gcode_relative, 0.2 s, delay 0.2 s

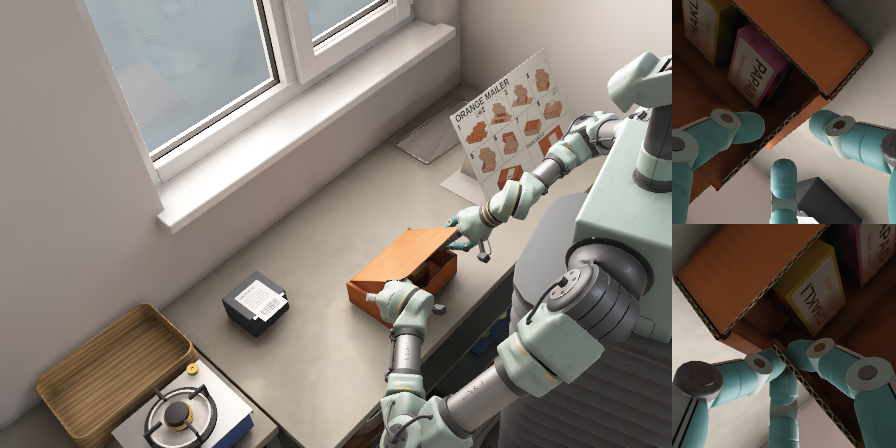R 457 -153 102, 66 18 -73, 72 13 69, 0, tips 0 -7 146, 12 3 147, -4 2 145. L 483 75 121, 51 -46 -73, -58 44 -69, 32, tips 0 27 147, 20 -11 147, -19 -11 147. Base. Camera -32 846 1291, 45 -55 -70, -84 -53 -13

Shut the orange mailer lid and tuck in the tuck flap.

T1 G91 G1 X-0.2 Y0.4 Z0.2 A0.0 B0.0 C0.0 S1.5
T2 G91 G1 X3.9 Y20.8 Z27.6 A4.8 B-1.3 C-6.0 S36.1
T2 M100 (thumb) 0.0 1.8 -0.7
T2 M100 (index) 2.5 -1.4 0.3
T2 M100 (middle) -2.2 -1.1 0.0
